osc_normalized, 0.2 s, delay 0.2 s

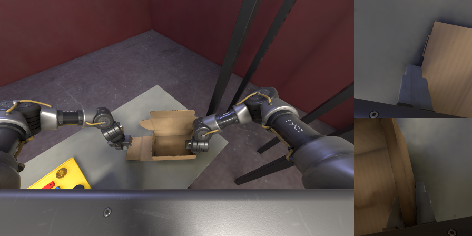R 429 -97 21, 37 1 -93, 3 -100 0, 9. L 411 304 18, 0 1 -100, 4 -100 -1, 0. Base. Head 0 56. Camera 119 2 765, 56 0 -83, 0 -100 0

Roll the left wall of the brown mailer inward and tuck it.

[0.000, 0.000, 0.000, 0.000, 0.000, 0.000, 0.84, 0.003, -0.024, 0.080, -0.076, -0.044, 0.001, 1.00, 0.000, 0.000, 0.000, 0.000, 0.000]
